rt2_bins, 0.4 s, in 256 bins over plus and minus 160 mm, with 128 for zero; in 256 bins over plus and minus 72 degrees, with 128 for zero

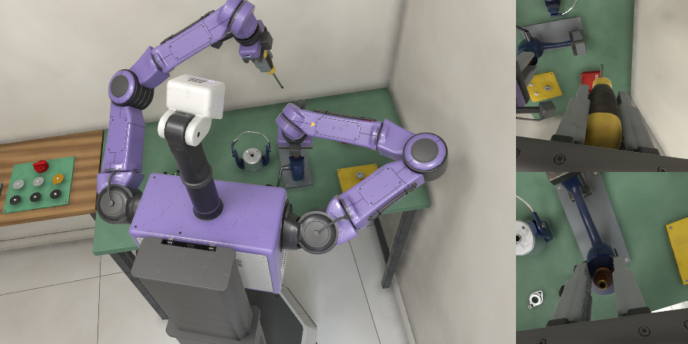R 394 -142 155, 27 4 -96, 13 -99 -1, 27. L 502 -49 397, 29 -20 -94, 96 1 29, 30. Base. Camera -450 -303 1281, 55 19 -82, 19 -98 -9

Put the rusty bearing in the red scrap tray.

0 128 128 128 128 128 128 186 128 128 128 128 128 128 254 128 128 128
